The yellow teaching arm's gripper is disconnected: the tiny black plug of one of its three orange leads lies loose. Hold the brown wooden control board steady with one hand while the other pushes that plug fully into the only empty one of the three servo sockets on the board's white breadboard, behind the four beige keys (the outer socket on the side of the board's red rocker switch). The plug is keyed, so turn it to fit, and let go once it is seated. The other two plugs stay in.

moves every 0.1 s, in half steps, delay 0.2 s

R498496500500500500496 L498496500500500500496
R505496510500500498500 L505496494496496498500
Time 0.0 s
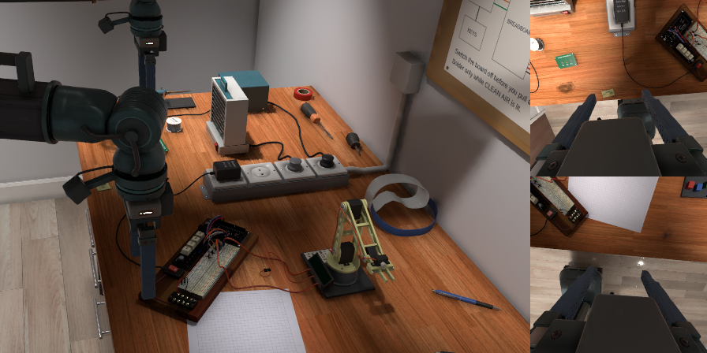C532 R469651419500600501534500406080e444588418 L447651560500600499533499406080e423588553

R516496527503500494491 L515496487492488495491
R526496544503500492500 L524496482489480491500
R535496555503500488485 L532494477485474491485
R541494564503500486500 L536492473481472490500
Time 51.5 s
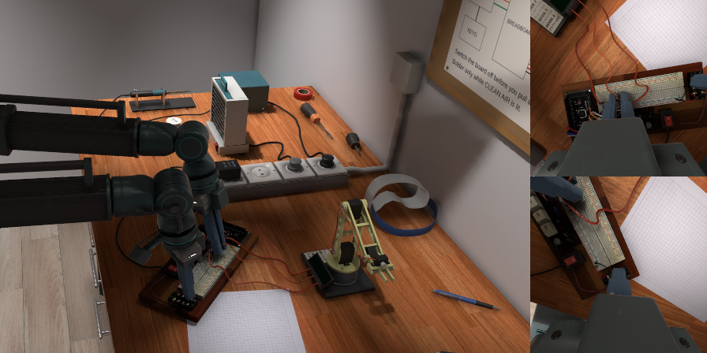C532 R482707469512599509561499420000e449645456 L494705498526596488454502411007e453645505

L498500500502500504500
L500500500501500506500
L500500500
L500500500502500502500
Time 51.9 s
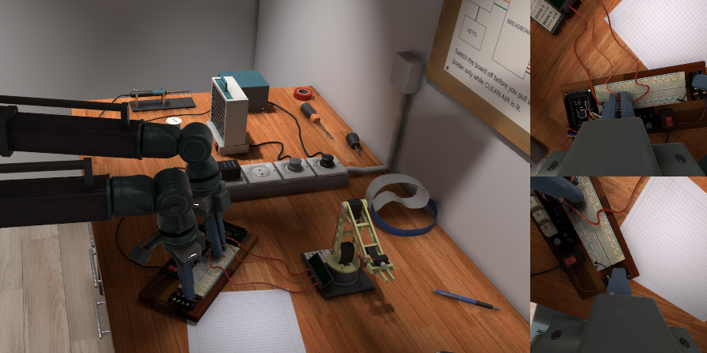C532 R481707469512599509561499420000e449645456 L494706498522597490454502411007e455645504

L500498500500500502500
hold
hold
hold
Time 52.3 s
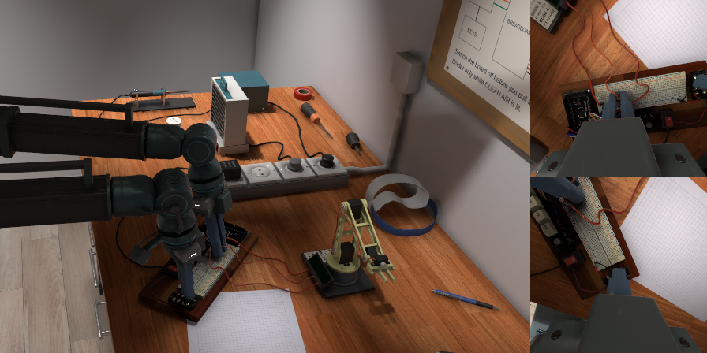C532 R481707469512599509561499420000e449645456 L494706498521597491454501411007e456645504

L500498500500500500514
L500498500500500500504
hold
hold
hold
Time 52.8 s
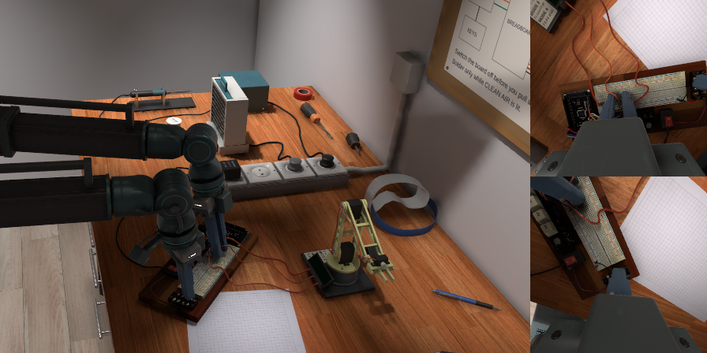C532 R481707469512599509561500421000e449645456 L494706498521597491454501411020e456645504

hold
L498498500
hold
hold
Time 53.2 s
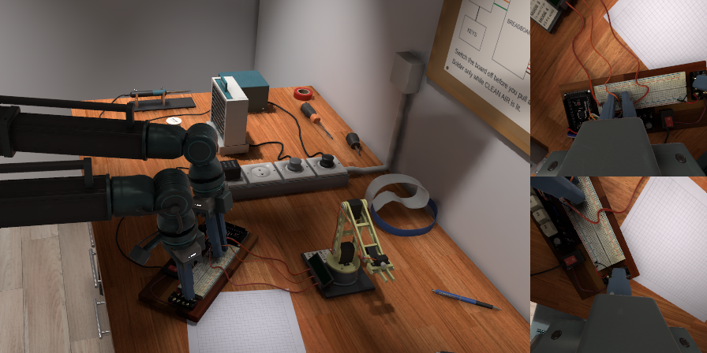C532 R481707469512599509561499421000e449645456 L494706498521597491454501411011e456645504

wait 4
L500498498500500500497
hold
L498498500
hold
hold
hold
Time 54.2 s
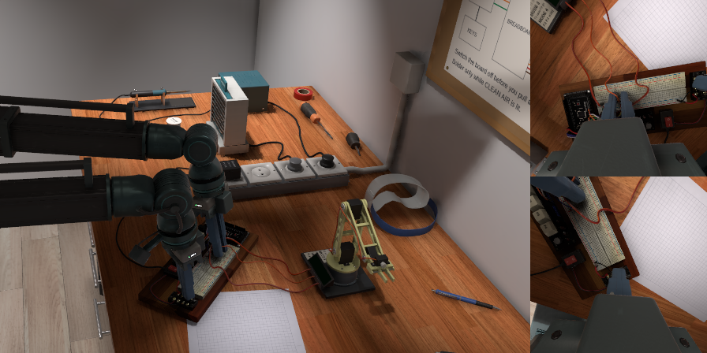C532 R481707469512599509561499421000e449645456 L494706498521597491454501411007e456645504

L500498500500500500496
hold
hold
L498498500500500500509
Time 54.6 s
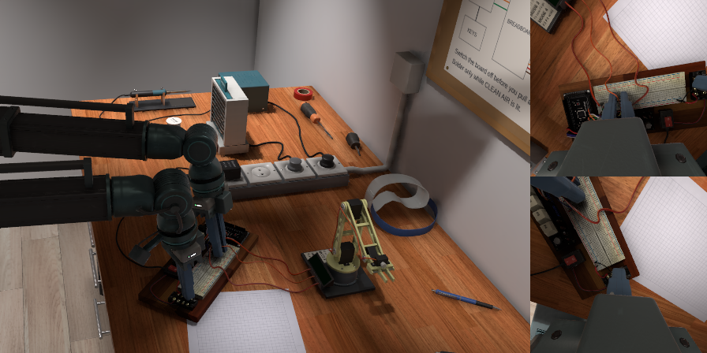C532 R481707469512599509561499421000e449645456 L494706498520597491454501411007e456645504

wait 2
L498496502500500498500
L498496502498500498509
L500496502498500498509
hold
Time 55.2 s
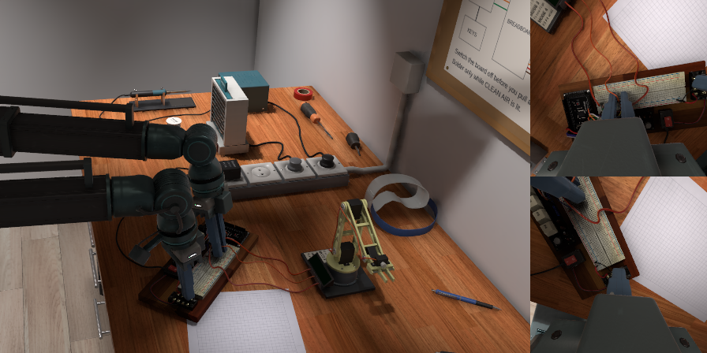C532 R481707469512599509561499421000e449645456 L494706498521597491454501411007e456645504

L500498500502500500509
hold
L498498500500500500500
hold
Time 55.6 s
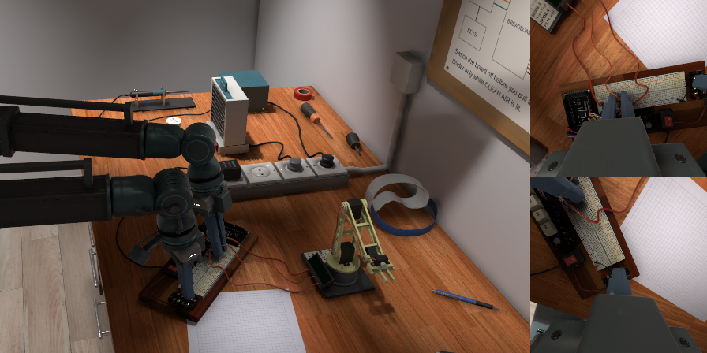C532 R481707469512599509561499421000e449645456 L494706498522597491454502411008e456645504

hold
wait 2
L500496502498500498505
L500494502495498494500
L500492500493498491500
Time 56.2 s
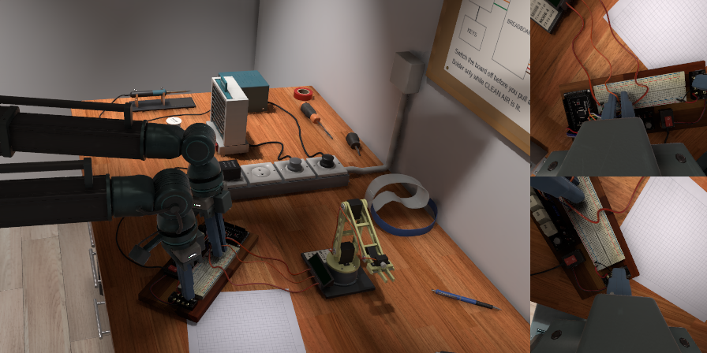C532 R481707469512599509561499421000e449645456 L494706498522597490454501411008e455645505

L500490500493498489500
L500488500493498489500
L500488500493498489505
L502486500491496489500
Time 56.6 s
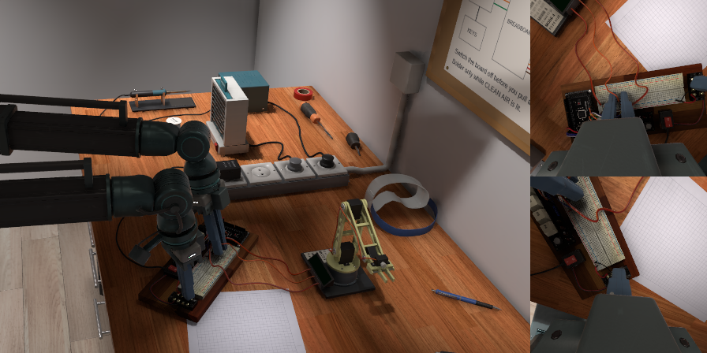C532 R481707469512599509561499421000e449645456 L494705498528595486455500411007e451645507

L502488500493496489500
L500496500498498498500
L498504500503498506500
L498508500505500510500
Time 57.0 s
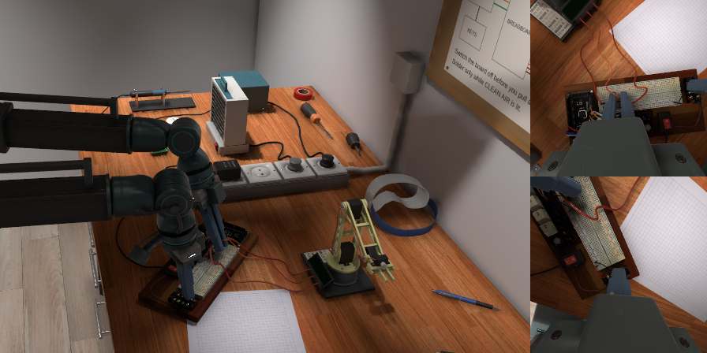C532 R481707469512599509561499421000e449645456 L495703498535592482457498410007e448645509

L498506502505500510500
L498504502503500508500
L498502500503500506500
L498500500502500502500
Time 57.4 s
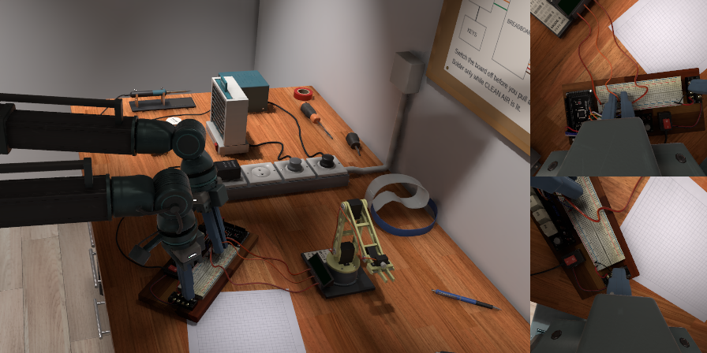C532 R481707469512599509561499421000e449645456 L494704498529595485458498409007e452645507

hold
hold
hold
hold
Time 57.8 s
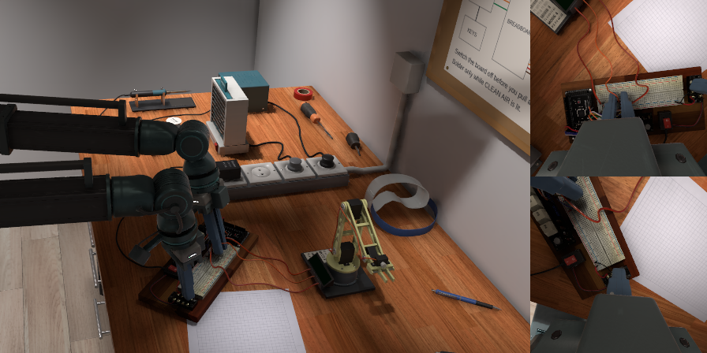C532 R481707469512599509561499421000e449645456 L494705498527595486458499409007e452645507

L500498500
L500500498502502502500
L500500498502502504500
L500500498502500504500
L500500500502500504500
L500500500502502504500
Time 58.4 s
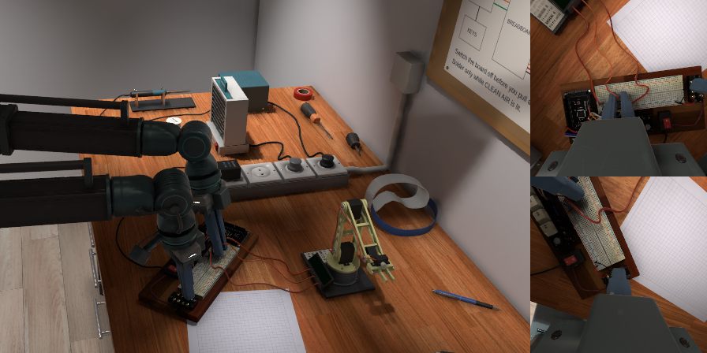C532 R481707469512599509561499421000e449645456 L494705498525596487457499410007e454645506

L498500500501500506500
L498500498503500506500
L500500498504500504500
L500500500504500504500
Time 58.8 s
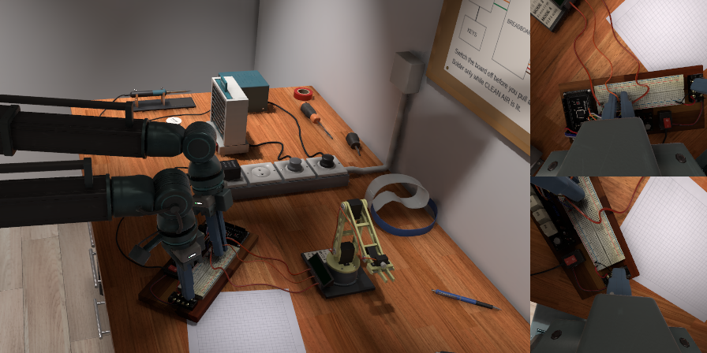C532 R481707469512599509561499421000e449645456 L494706498521597489457499410007e456645505

L500500502502500504500
L500500500502500504500
hold
hold
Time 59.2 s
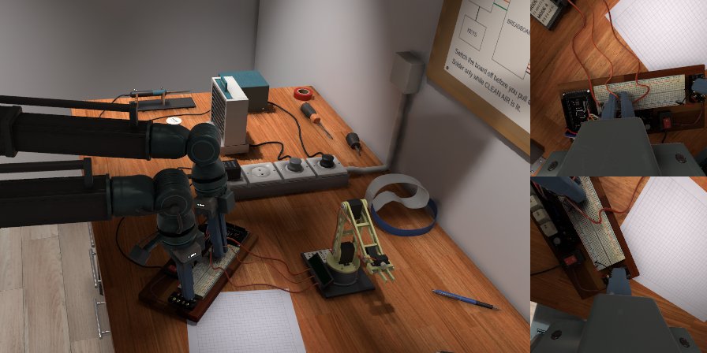C532 R481707469512599509561499421000e449645456 L494707498518598490457499410007e459645504

hold
hold
hold
L500498500500500500515
L498498500500500500503
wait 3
L500498502500500500495
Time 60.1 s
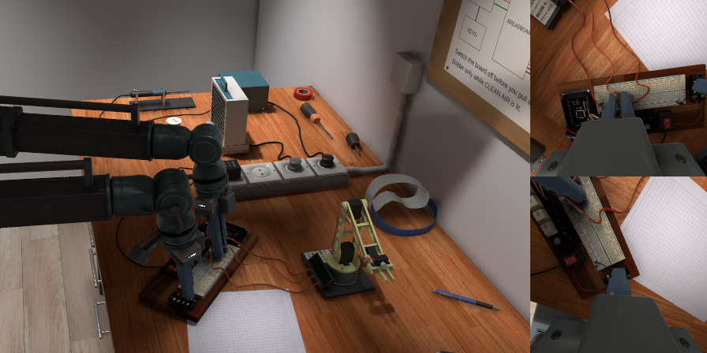C532 R481707469512599509561499421000e449645456 L494707498517598491457499410017e459645504

hold
hold
hold
L498498500500500500497
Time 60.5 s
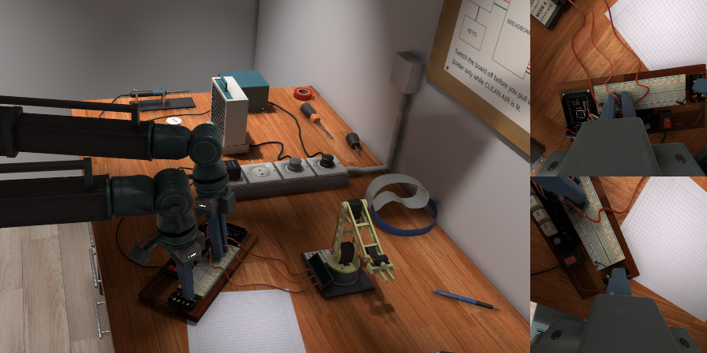C532 R481707469512599509561499421000e449645456 L494707498517598491457499410010e459645504

hold
L500498500500500500496
hold
hold
hold
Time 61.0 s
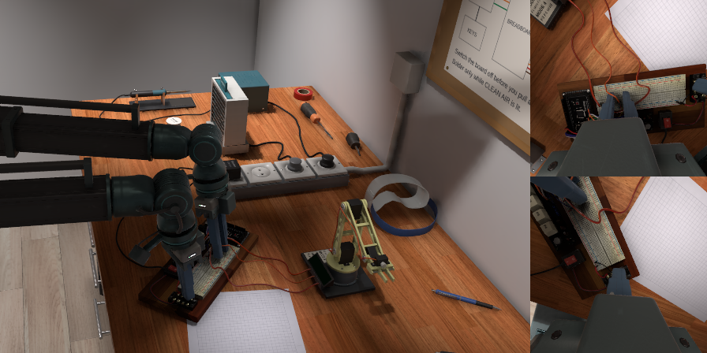C532 R481707469512599509561499421000e449645456 L494707498517598491457499410009e459645504

hold
R500496502 L498496500
R500488502e502490500 L498488500e500490500
R500472502e502476500 L498472500e500476500
R498456500e500462498 L498454500e500462502
R496442500e498456496 L498442500e498456502
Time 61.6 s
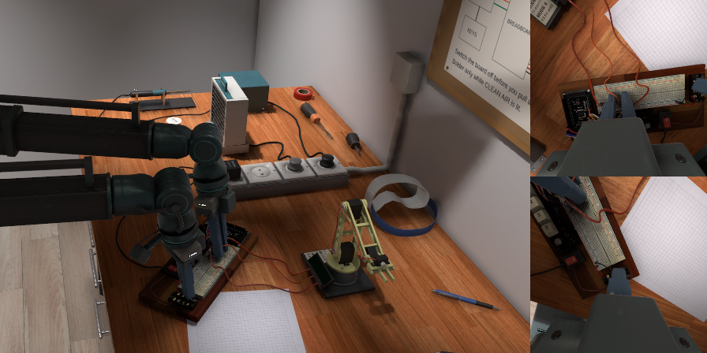C532 R482705469512599509561500421000e449643456 L495705498517598491457499410009e459643504

R498438500e498456496 L498438500e496456504
R498440500e500456498 L498440500e498456504
R498440500e500456498 L498440500e500456502
R498444500e504456500 L498444500e502456500
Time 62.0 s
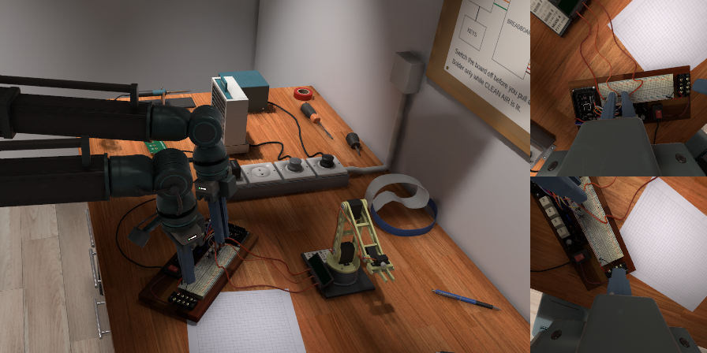C532 R481693469513599509561500421000e449632456 L494693498518598490457499410009e458632504

R500458500e508462503 L498458500e506462499
R500476502
L500492502
hold
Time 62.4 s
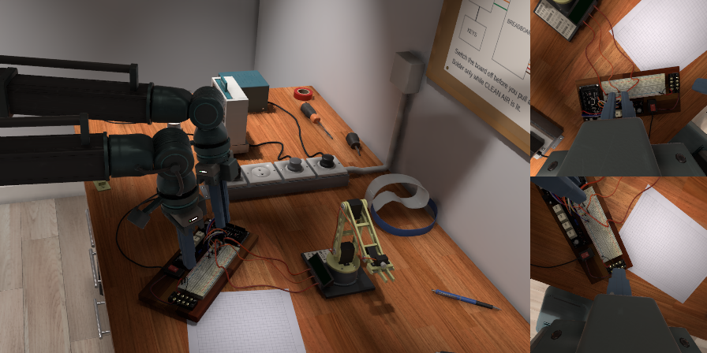C532 R482687469512599509561500421000e449625456 L494687498517598491457499410009e459625504

hold
R496496500500500500540 L496496500500500500540
R498496500500500500540 L498496500500500500540
R498496500500500500540 L498496500500500500540
R498496500500500500540 L498496500500500500540
R498496500500500500540 L498496500500500500540
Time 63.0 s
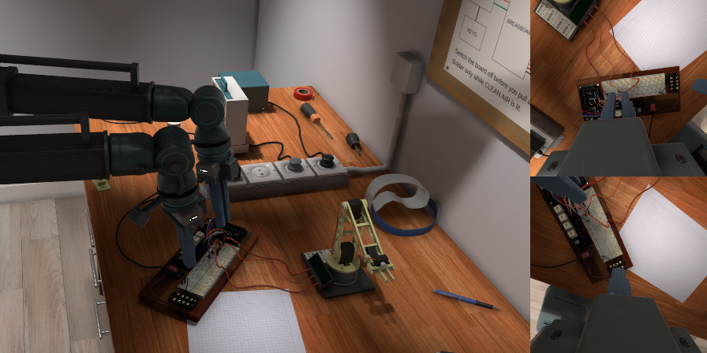C532 R482687469512599509561500421000e449625456 L494687498517598491457499410009e459625504

R498496500500500500535 L498496500500500498527
hold
hold
hold
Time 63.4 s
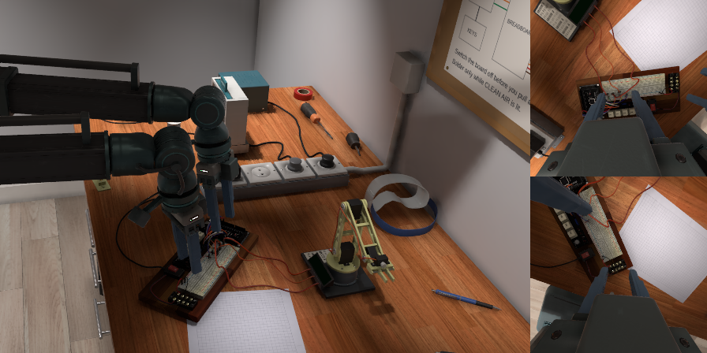C532 R481687469512599509561500421049e449625456 L494687498517598491457499410050e458625504

hold
hold
hold
hold
L498494502
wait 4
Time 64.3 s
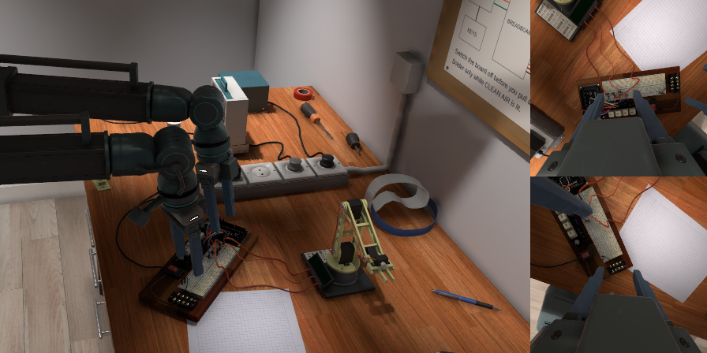C532 R481687469512599509561500421050e449625456 L494687498517598491457499410050e458625504

hold
hold
hold
hold
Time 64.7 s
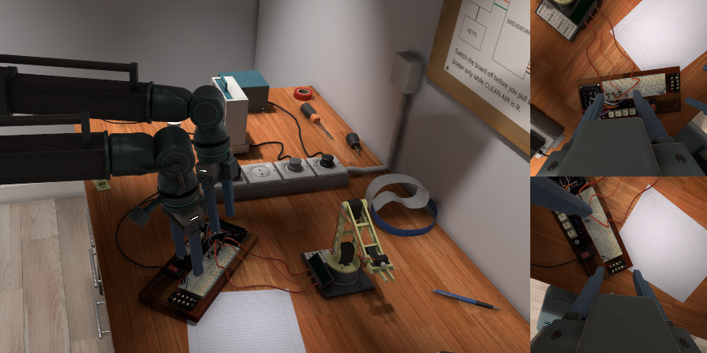C532 R481687469512599509561500421050e449625456 L494687498517598491457499410050e458625504

hold
hold
hold
hold
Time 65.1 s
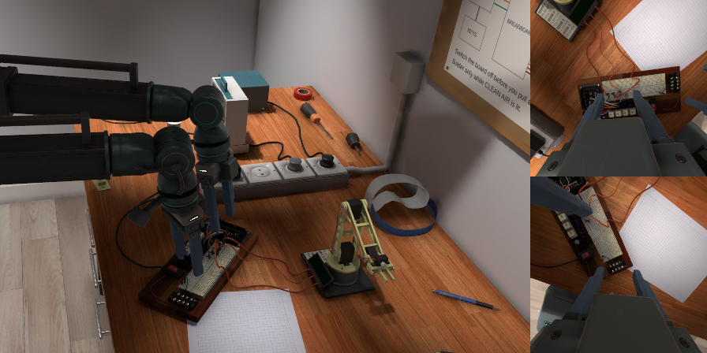C532 R481687469512599509561500421050e449625456 L494687498517598491457499410050e458625504

done
